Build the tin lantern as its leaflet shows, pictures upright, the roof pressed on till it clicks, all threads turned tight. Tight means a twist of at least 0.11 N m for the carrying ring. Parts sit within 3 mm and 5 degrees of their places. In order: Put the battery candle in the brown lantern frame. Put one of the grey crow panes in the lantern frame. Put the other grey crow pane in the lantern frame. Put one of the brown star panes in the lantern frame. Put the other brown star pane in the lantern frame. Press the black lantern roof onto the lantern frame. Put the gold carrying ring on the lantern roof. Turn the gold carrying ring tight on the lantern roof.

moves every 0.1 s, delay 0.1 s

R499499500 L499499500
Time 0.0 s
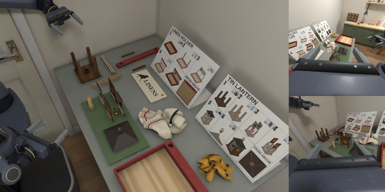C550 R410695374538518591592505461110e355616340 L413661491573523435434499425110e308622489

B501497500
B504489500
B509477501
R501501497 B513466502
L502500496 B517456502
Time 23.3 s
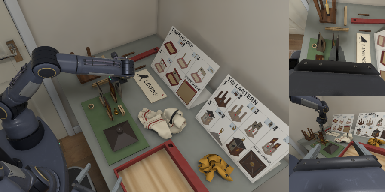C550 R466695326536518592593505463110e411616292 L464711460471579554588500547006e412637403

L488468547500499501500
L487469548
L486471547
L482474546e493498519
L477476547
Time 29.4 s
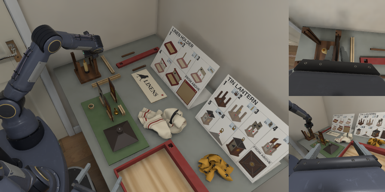C550 R466695326536518592593505463110e411616292 L418731525469578554587501550024e403639439

hold
L501497498
L503491494e500496493
L506482488e498491487
L509473481
L511468475500500500512
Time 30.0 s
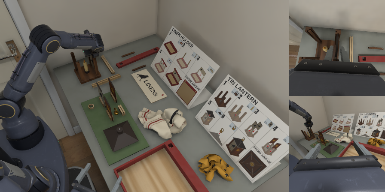C550 R466695327536518592593505463110e411616292 L421724520469578554587500549024e402636434

L513465470
L513466466
L512470461499500500500
L512478455499501499500
L514486451
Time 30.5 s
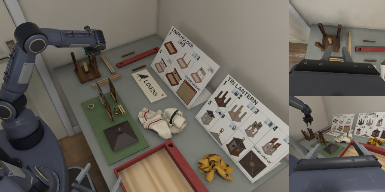C550 R466695326536518592593505463110e411616292 L427709504470579554587500549036e396628425

L514496450499500500500
L515505449499500500500e503497475
L514513450e507500475
L514517451499500500500e509502477
L513520453
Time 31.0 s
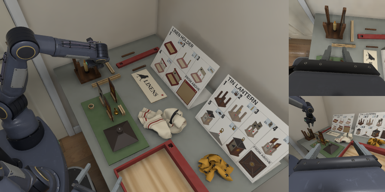C550 R466695326536518592593505463110e411616292 L436711474471579553588500548036e395624410

L513522454499501500500
L512521457499501499500
L510518463
L508514471
L505510479499500500500
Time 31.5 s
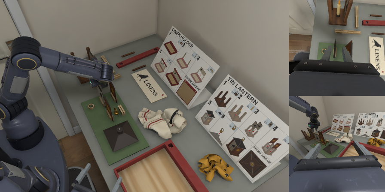C550 R466695326536518592593505463110e411616292 L442722454472580553588500547036e400627400

L503505488
L500502495
hold
hold
hold
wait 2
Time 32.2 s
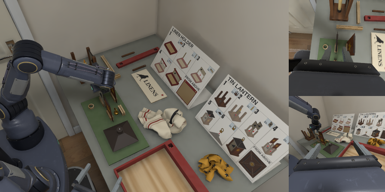C550 R466695326536518592593505463110e411616292 L443723450472580552588500547036e401628399

hold
L499499501
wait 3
L497506504
L495513509
L492519513
L491521514500501500464e510507501
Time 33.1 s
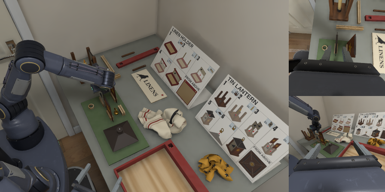C550 R466695326536518592593505463110e411616292 L442728454472580552588500547036e403629401

L492518512
L494512508500500499500
L497506505
hold
hold
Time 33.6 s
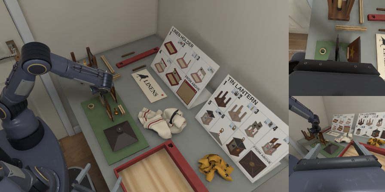C550 R466695326536518592593505463110e411616292 L440734458472581552588500547007e406631401

hold
L499492500
L498482500
L496471503
L493464508
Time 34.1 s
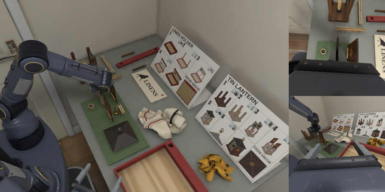C550 R466695326536518592593505463110e411616292 L439727458473581552588500547006e402628402

L487459516
L481458524
L477458528500499501500
L476459529
L475460530
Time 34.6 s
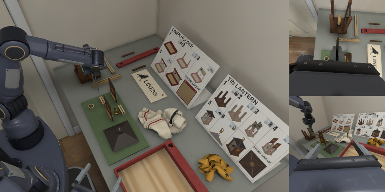C550 R466695326536518592593505463110e411616292 L430705470472581552588500547006e385619410

L474463531e471491512
L472468535e474494512
L469473537500499500500
L467482540
L466488542
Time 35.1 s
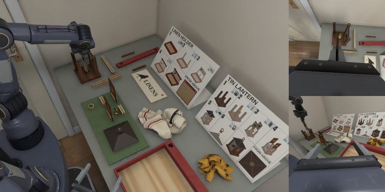C550 R466695326536518592593505463110e411616292 L417691486472581551588501548006e373616416

L465496542501499501500
L467502540
L471506535500499500500
L476507529
L482506521
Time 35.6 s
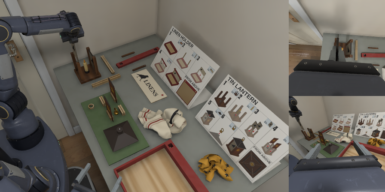C550 R466695327536518592593505463110e411616292 L400691509470581551587501549006e367617425

L489504513
L494501506
hold
hold
hold
hold
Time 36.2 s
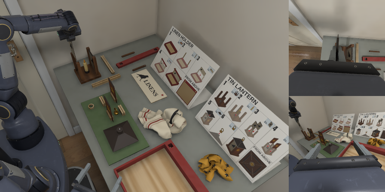C550 R466695327536518592593505463110e411616292 L397693512470581551587501549006e367618426

hold
hold
L499500499
L499500498
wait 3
L500500500
L500502501
L500504501
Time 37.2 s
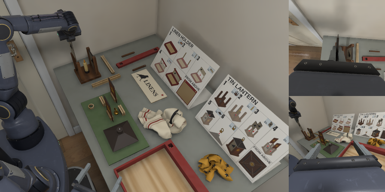C550 R466695327536518592593505463110e411616292 L397693512470581551587501549006e368618426

L499506501
L499506500e507501498
L499505500e507501498
L500504499e505500500
L499505500e503500501
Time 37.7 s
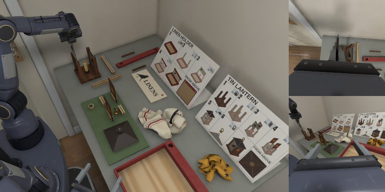C550 R466695326536518592593505463110e411616292 L397696513470581551587501549006e371618426

hold
hold
L499499499
hold
hold
L498504499
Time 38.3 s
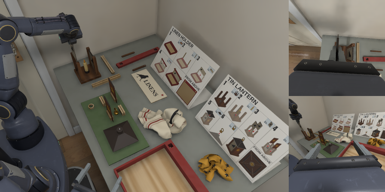C550 R466695327536518592593505463110e411616292 L397697513470581551587501549006e371618426

L498511499501500500500
L498518498
L498523498501500499500
L498531498501500499500
L498537499
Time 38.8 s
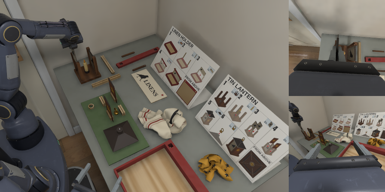C550 R466695326536518592593505463110e411616292 L397708512471580552587500549006e376620427

L499540499
L499540499
L499534499
L499527499
L499518499
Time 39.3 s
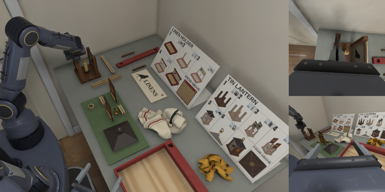C550 R466695327536518592593505463110e411616292 L397727512470580552587500550006e389626431

L499512499
L499507499
hold
hold
L499499500
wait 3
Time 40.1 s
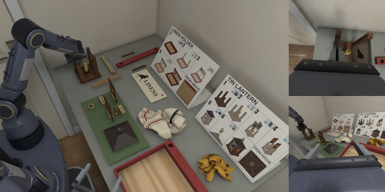C550 R466695326536518592593505463110e411616292 L397731512471580552587500549006e391628432

L499500500500500500518
hold
hold
hold
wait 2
L500497498
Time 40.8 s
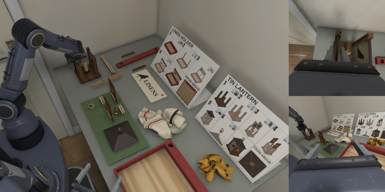C550 R466695327536518592593505463110e411616292 L397731512470580552587500549024e391628432

L502492494
L505484488
L509474482500499500500
L512468478500497500512
L514472477500490500500
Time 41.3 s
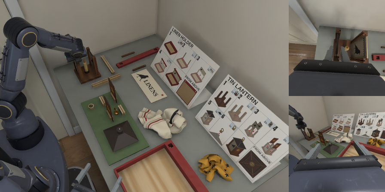C550 R466695327536518592593505463110e411616292 L400723507470580552587500550024e387624428

L514480478500483500500
L514488480500478500500
L513492482499477500500
L513494482499476499500
L513494482499475499500
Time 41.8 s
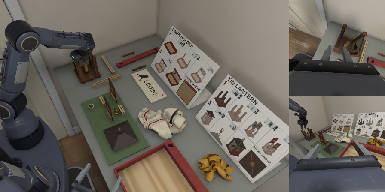C550 R466695327536518592593505463110e411616292 L408714495454581537562499579036e392625422

L513494482500475500500
L513494483500476500500e522514499
L514494482500476499500e520514500
L514494482499476499500e517513503
L514494482499476499500e515513505
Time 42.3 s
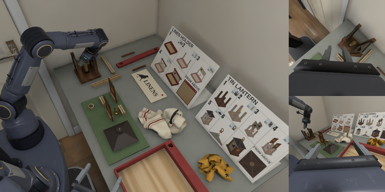C550 R466695326536518592593505463110e411616292 L416711485443581513521499598036e403632423

L514494482500476499500
L514494482500476499500
L515493482500475499500
L515494483499476499500
L516494482499476499500
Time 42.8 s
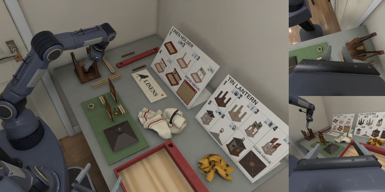C550 R466695326536518592593505463110e411616292 L424708477444582490481499598036e408637425

L516494481500475500500
L516494482500476500500
L517495481500476499500
L516496481500476499500e504503500
L516497480500476499500
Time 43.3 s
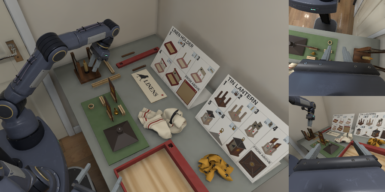C550 R466695326536518592593505463110e411616292 L433705467454583467441499581036e410640427

L517497478500475499500
L517498478500475500500
L518499477500475500500
L518501476500476499500
L517502476500475499500e497493487
